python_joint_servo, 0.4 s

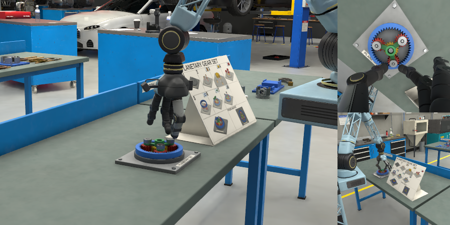R joints -46 29 -14 125 15 27 54, 493 292 953, 1 0 -100, 84 -55 0, 26, tips 0 -27 175, 30 109 170, 0 22 177, -30 96 176. Torso joints 566. Camera -345 1546 1351, 55 -81 -22, -82 -57 3
arm.servo_j([-0.796, 0.510, -0.237, 2.182, 0.254, 0.468, 0.944])
arm.gripper.move(0.026)
arm.move_thumb(0.000, -0.027, 0.175)
arm.move_index(0.030, 0.109, 0.170)
arm.move_middle(0.000, 0.022, 0.177)
arm.move_ring(-0.030, 0.096, 0.176)
torso.move(0.566)

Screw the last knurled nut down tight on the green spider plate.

arm.servo_j([-0.863, 0.328, -0.307, 2.230, 0.170, 0.601, 1.014])
arm.gripper.move(0.045)
arm.move_thumb(0.000, -0.036, 0.175)
arm.move_index(0.030, 0.124, 0.157)
arm.move_middle(0.000, 0.033, 0.178)
arm.move_ring(-0.030, 0.123, 0.159)
